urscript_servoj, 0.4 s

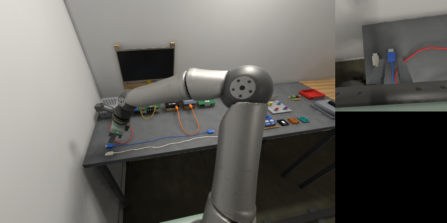R joints 30 31 73 111 -11 39 -45, 439 314 64, 2 50 -87, 100 -3 1, 24. Torso joints 319. Base. Head -10 40. Camera 16 135 541, 75 -13 -64, -17 -99 0
servoj([0.5150, 0.5419, 1.2781, 1.9364, -0.1834, 0.6885, -0.7916])
rq_move(199)
set_torso([0.319])
set_base([0.000, 0.000, 0.0000])
set_head([-0.1730, 0.6993])

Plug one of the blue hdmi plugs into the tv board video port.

servoj([0.3989, 0.5852, 1.1704, 1.9534, -0.2324, 0.6085, -0.7479])
rq_move(180)
set_base([0.000, 0.000, 0.0001])
